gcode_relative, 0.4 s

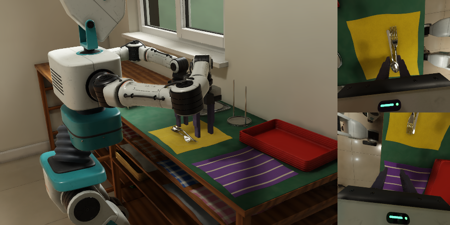R 374 -300 123, 0 0 -100, 100 1 0, 46. L 431 -40 59, 0 -1 -100, -100 -1 0, 26. Base. Camera -341 -1401 702, 43 83 -35, 88 -48 -5

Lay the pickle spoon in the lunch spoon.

T2 G91 G1 X18.8 Y50.7 Z12.5 A0.5 B0.2 C1.3 S25.9
